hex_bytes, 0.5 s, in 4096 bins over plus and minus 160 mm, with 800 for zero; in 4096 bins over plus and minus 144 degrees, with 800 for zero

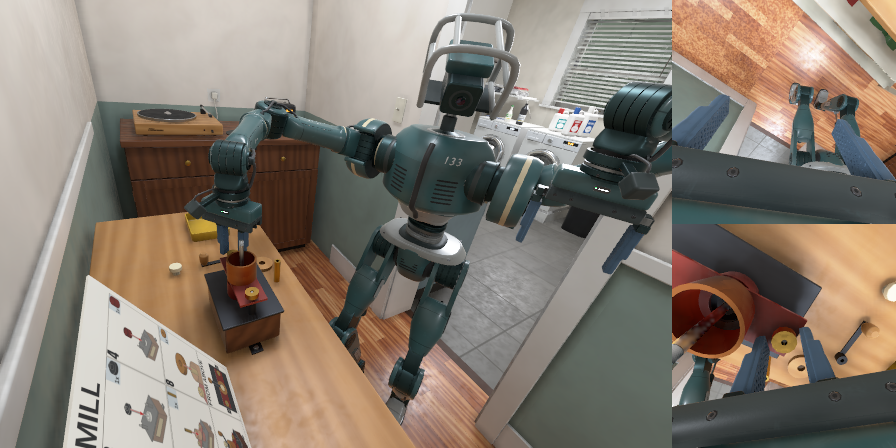R -174 392 555, -1 100 1, -95 -1 30, 34. L 392 213 405, 0 100 0, -82 0 57, 110. Base. Camera 529, 6 47 88, 99 -13 0

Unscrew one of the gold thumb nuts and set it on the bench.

7FF804805800801B8AB19800800800800800800000800800800
